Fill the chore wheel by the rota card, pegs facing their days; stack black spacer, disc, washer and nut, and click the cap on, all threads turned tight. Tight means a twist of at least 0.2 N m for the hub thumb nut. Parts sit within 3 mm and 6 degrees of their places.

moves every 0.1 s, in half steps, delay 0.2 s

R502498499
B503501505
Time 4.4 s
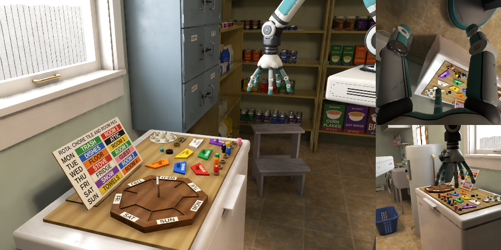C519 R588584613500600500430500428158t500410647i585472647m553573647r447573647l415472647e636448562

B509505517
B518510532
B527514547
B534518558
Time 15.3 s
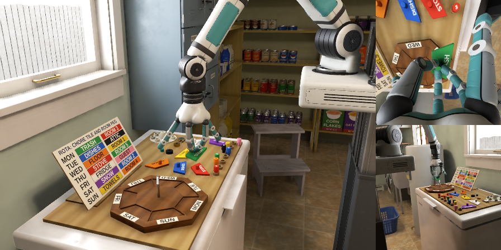C519 R501604489501600501531501405008t500489646i600467640m507510646r492510647l400467640e563463510

R485536416500504500500
R487566434
R494586461498502500500
R498592482
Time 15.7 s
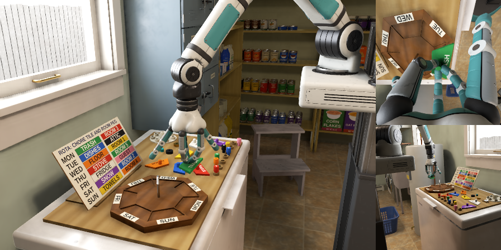C519 R497606469500600501528501404008t500489646i600467640m507510646r492510647l400467640e561470500

R502578496
R504556500
R504528502
hold
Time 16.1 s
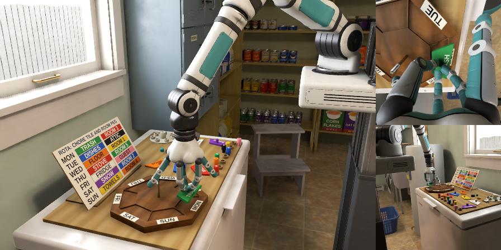C519 R495625463501600500527500404008t500489646i600467640m507510646r492510647l400467640e554484494

hold
hold
hold
hold
R500502498500498500500
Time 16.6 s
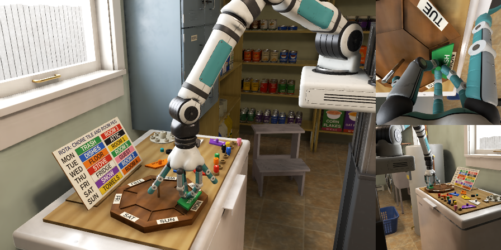C519 R496629463501600500527500404008t500489646i600467640m507510646r492510647l400467640e553486493

R500510498500496500500
R500514498
R502512500
R500506502
R495500506
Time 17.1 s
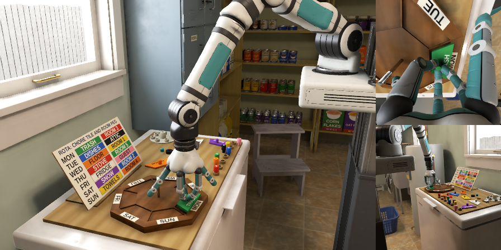C519 R495631462501600500529500404008t500489646i600467640m507510646r492510647l400467640e552488492

R491498505m494494495
R493498505t500507496m496496497r504495497
R498500504
R502502502500500502500
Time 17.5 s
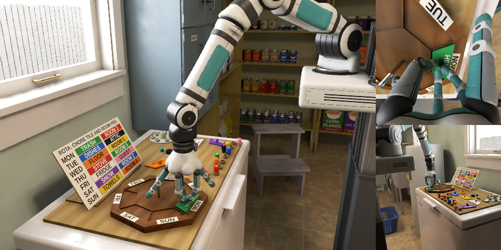C519 R494632463501600500529500404008t500488646i600467640m507510646r492510646l400467640e551490493

hold
R504500500
hold
hold
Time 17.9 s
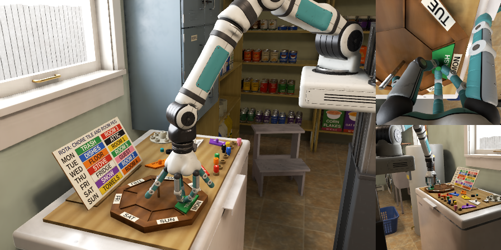C519 R493632463500600500529500404009t500489646i600467640m508511646r492511647l400467640e551490493

hold
Rt500503498m497498498r502497498
Rt500501500m500499500r501500500
Rt500499500m500501500r500501500
Rm501501500r499501500
Rt500499500
Rt500499500m501501500r499501500
Rt500494500i501500499m503504500r497504500l499500499
Rt500492500i506498495m504506500r496506500l494498495
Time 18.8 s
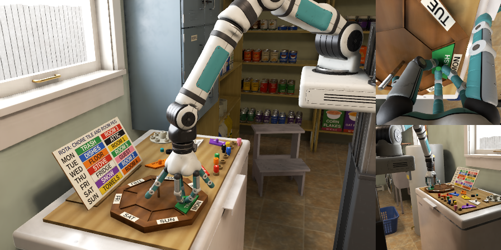C519 R493632463500600500529500404013t500487647i600467640m509512647r491512647l400467640e551490493

Ri505498496r496505500l495498496
Ri512496490m502503500l488496490
Rr499501500
Ri508498494l492498494
